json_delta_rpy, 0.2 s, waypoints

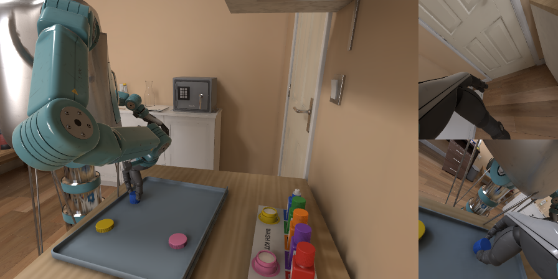R 163 -189 34, 0 0 -100, -41 91 0, 16, tips 15 24 125, 16 64 126, 7 44 73. L 336 368 43, 0 0 -100, -100 0 0, 96, tips 15 12 123, 21 -106 124, 4 -106 125. Base. Camera 111 -915 419, 37 89 -28, 93 -38 2

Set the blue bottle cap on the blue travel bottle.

{"right": {"position": {"x": 10.9, "y": -7.4, "z": 25.7}, "rotation": {"roll": 0.0, "pitch": 0.0, "yaw": -3.4}, "grip": 0.01, "thumb": {"thumb_x": 2.0, "thumb_y": 19.5, "thumb_z": -5.0}, "index": {"index_x": 3.0, "index_y": -18.0, "index_z": -6.0}, "middle": {"middle_x": 0.0, "middle_y": 0.0, "middle_z": -3.0}}, "left": {"position": {"x": 0.1, "y": 0.0, "z": 0.3}}, "base": {"forward": 0.1, "left": -0.1, "turn_left": 0.0}}
